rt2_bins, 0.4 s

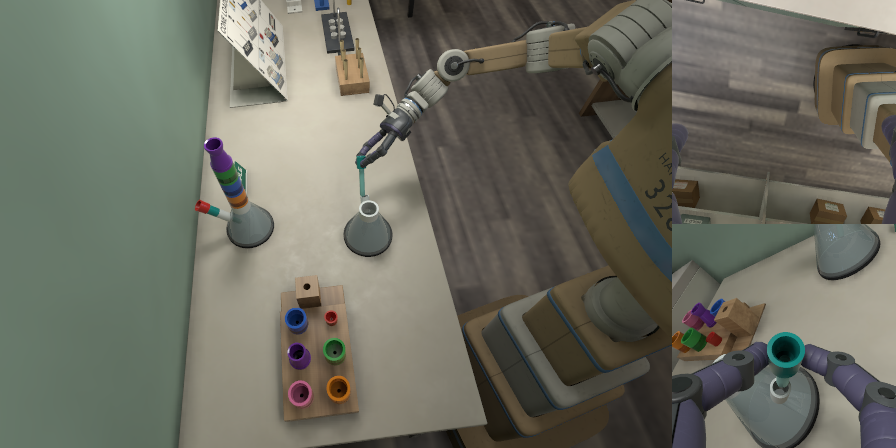R 354 -508 155, 86 34 -37, 5 -79 -61, 16, tips 0 -16 146, 0 17 146. L 335 463 528, 0 0 -100, 0 -100 0, 126, tips 0 75 146, 0 -74 147. Base. Camera 594 71 888, -14 -51 -85, -94 34 -5

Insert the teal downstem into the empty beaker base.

0 133 147 105 128 128 128 255 128 128 128 128 128 128 128 128 128 128 128 128 0 128 128 128 128 128 128 128 128 128
